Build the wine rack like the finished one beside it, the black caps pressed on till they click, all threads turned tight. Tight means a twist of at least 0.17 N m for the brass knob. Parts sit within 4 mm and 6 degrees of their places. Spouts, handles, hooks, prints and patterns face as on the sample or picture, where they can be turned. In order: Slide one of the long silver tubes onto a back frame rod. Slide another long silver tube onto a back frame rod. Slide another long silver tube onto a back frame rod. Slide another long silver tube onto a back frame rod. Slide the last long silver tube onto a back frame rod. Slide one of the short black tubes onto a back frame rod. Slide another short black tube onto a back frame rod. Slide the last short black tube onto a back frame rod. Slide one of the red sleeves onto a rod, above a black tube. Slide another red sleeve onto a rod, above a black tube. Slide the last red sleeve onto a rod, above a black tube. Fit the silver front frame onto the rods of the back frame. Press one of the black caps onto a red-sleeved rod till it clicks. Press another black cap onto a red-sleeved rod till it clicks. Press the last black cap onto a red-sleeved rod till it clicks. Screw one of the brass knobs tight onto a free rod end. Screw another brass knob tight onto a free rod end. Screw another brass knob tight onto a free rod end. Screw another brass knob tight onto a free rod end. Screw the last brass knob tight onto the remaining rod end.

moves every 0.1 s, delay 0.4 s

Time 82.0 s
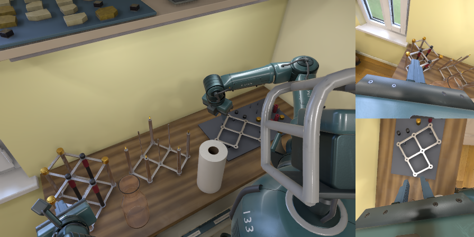C544 R545680442526593527574499432029e604620430 L423651327446550568578500562000e459631216

R542507537501503499500
R541507537501503499500
R541507537501503499500
R542507537501504498500
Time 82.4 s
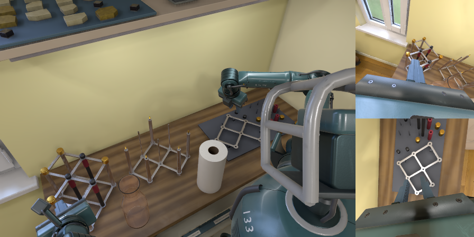C544 R565683458529592527570499428029e622632423 L423651328446550568578500562000e459631216

R542507537501504499500
R541507537502503499500
R541507537502503499500
R541507537502503499500
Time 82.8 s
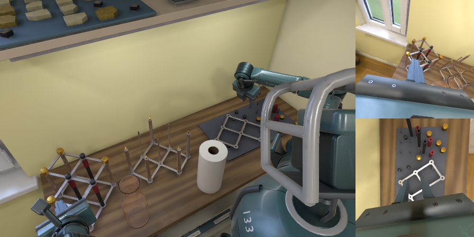C544 R583687473531591526566499425029e629637419 L423651328446550568578500562000e459631216

R540507537501503499500
R540507537501503499500
R538507536501503499500
R532507530501503499500
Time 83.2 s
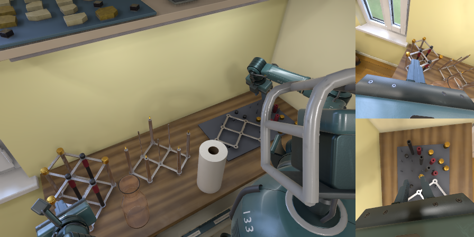C544 R599689486533591526563499422029e631638417 L423651328446550568578500562000e459631216

R522506522
R510503512
R502501505501500500500
R499500501
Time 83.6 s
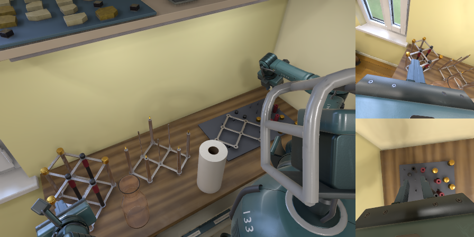C544 R618693502536590524558499419029e626634421 L423651328446550568578500562000e459631216

hold
hold
hold
R501506498
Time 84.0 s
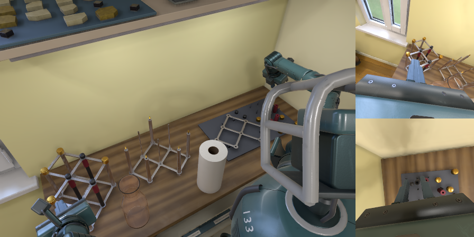C544 R623694506536590525558499418029e624633422 L423651327446550568578500563000e459631216

R502513497
R502521497
R500524498499501501500
R499521499
R500514500
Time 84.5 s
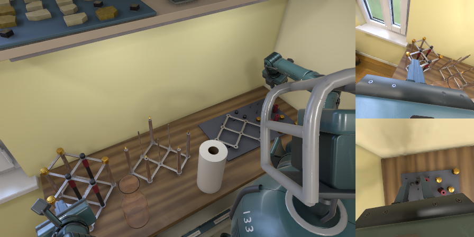C544 R623697505536590525558499418029e625634422 L423651328446550568578500563000e459631216

R500507500
R500502500
hold
hold
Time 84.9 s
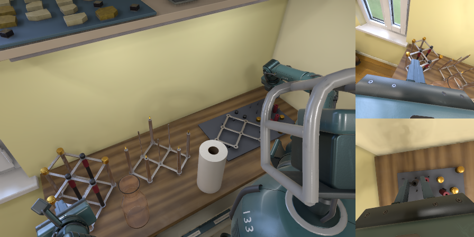C544 R623705505536590524557499418029e623633423 L423651328446550568578500563000e459631216

R500500500500500500478
hold
hold
hold
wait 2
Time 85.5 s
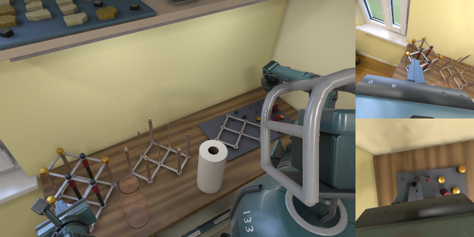C544 R623706505536590524557499418024e622633423 L423651328446550568578500563000e459631216

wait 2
R500486500
R499470500
R497455497
R492449494500499500500
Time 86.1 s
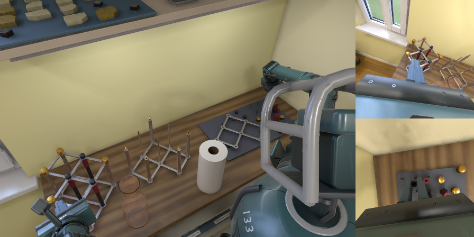C544 R623706505536590524557499418014e622633423 L423651328446550568578500563000e459631216

R484449488500497499500
R474454482500495499500
R464465476500494500500
R457475472499493500500
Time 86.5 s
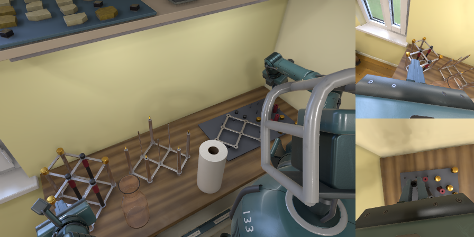C544 R621689504535590524557500418014e627634420 L423651328446550568578500563000e459631216

R454484469499492500500
R451490468499491500500
R451494467500491500500
R450494467500491500500
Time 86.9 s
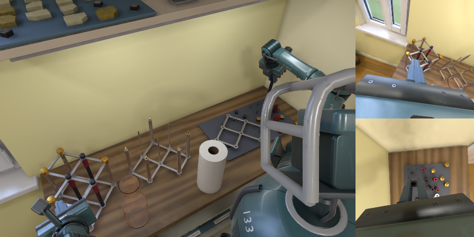C544 R608674495534590527564499423014e630634419 L423651328446550568578500563000e459631216

R451495467499491500500
R450495466499491500500
R450495467499492500500
R450494467499492500500
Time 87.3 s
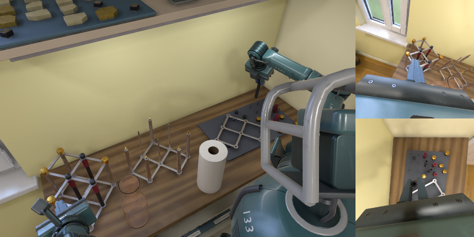C544 R588670483530590532573500432014e628633420 L423651328446550568578500563000e459631216

R450495467499491500500
R451495467500491500500e472487511
R451494467500491500500e469485511
R451493467499491501500e465483510
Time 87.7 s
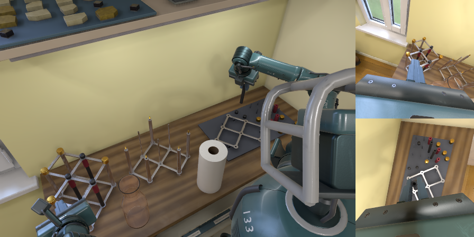C544 R567667470527590535581499441014e620630424 L423651328446550568578500563000e459631216

R451494467499492501500
R452494467500492500500
R452494467500491500500
R451494467500491500500
